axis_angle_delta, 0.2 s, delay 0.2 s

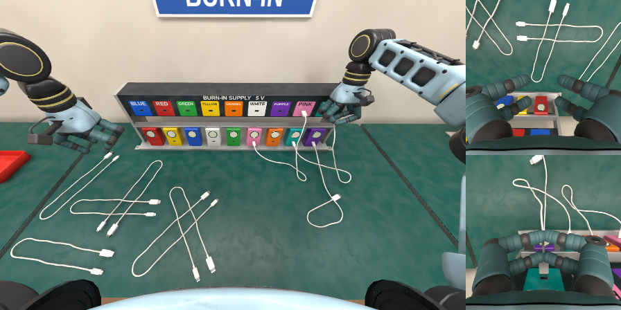R 548 -343 181, -17 -1 -99, 0 100 -1, 0, tips 19 -3 108, 19 5 110, -19 5 110, -19 -5 110. L 407 345 213, 0 0 -100, 0 100 0, 33, tips 19 25 110, 19 -25 110, -19 -25 110, -19 25 110. Base. Head 0 50. Camera 131 0 521, 64 0 -77, 0 -100 0

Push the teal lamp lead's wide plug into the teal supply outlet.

right position: 0.9 0.0 -0.3; rotation: -0.47 -0.77 0.44 0.1; thumb: 0.0 1.4 -1.3; index: 0.0 -2.2 -2.6; middle: 0.0 -2.1 -2.4; ring: 0.0 2.1 -2.5
left position: 0.0 0.0 0.0; gripper: 3.4; thumb: 0.0 0.0 0.0; index: 0.0 0.0 0.0; middle: 0.0 0.0 0.0; ring: 0.0 0.0 0.0
base: 0.0 0.0 0.0
head: -0.1 0.0
